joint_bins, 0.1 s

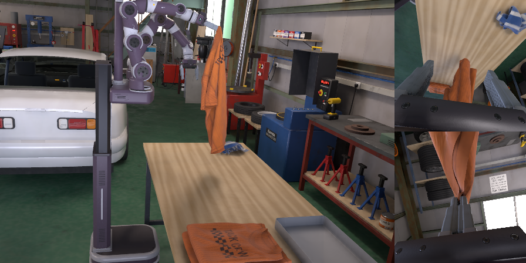R joints -5 -18 -4 115 -15 17 17, 466 -172 1668, 94 0 -33, 0 100 0, 3. L joints 15 15 8 110 31 55 -120, 417 183 1334, 4 -43 -90, 100 9 1, 92. Torso joints 989. Base. Camera -106 -2235 1654, 23 93 -27, 97 -22 7

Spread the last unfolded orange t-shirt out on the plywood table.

128 128 128 128 128 128 128 14 128 128 128 128 128 128 128 249 128 128 128 128
